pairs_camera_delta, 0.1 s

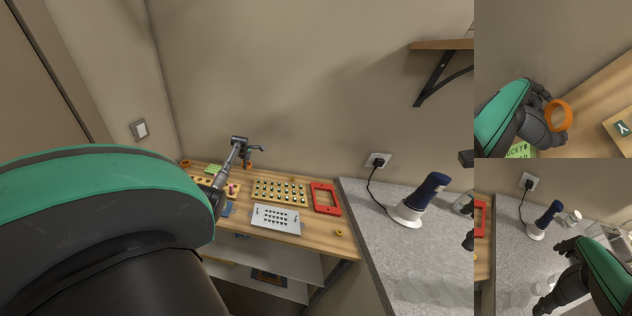R 493 145 334, 1 82 57, 78 -36 52, 96, tips 15 -12 123, 21 106 124, 4 106 125, -13 107 122, -28 104 102. L 53 33 882, 0 82 58, -26 56 -79, 35, tips 15 -12 124, 15 -81 126, 6 -44 68, -10 -41 61, -21 -39 55. Base. Head 51 34. Camera 612, -1 -82 -57

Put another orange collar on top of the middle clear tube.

R: position x=+0 y=+0 z=+0 | L: position x=-18 y=-32 z=-43 rotation rx=-0.5 ry=+2.3 rz=+1.6 grip=-15 thumb thumb_x=+1 thumb_y=-17 thumb_z=-2 index index_x=+1 index_y=+18 index_z=-2 middle middle_x=+0 middle_y=+0 middle_z=-3 ring ring_x=+0 ring_y=+0 ring_z=-2 little little_x=+0 little_y=+0 little_z=-1 | base forward=+0 left=+0 turn_left=+0.0 | head pan=-0.1 tilt=+0.0
